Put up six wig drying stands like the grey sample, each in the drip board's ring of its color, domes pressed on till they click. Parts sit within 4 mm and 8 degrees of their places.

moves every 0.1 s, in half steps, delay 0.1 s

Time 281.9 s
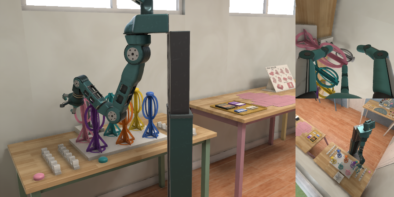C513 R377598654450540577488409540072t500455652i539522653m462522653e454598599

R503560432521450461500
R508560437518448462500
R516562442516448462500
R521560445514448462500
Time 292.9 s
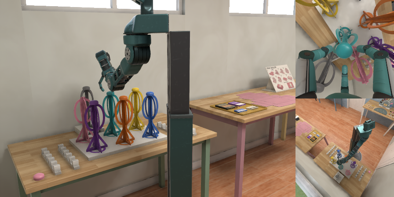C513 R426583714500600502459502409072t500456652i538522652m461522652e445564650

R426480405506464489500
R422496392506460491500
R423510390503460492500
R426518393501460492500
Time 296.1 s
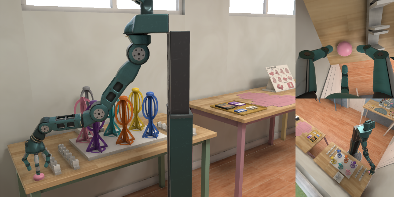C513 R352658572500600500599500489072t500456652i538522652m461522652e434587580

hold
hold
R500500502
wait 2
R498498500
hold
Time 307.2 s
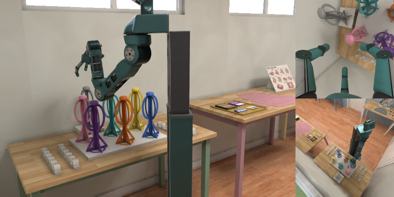C513 R397552677466587536516543411090t500447652i546527653m454527652e433573630

hold
hold
hold
hold
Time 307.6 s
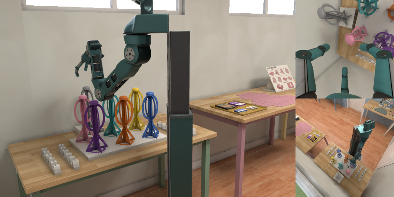C513 R397552677466587536516543411090t500447652i546527653m454527652e433573630

done
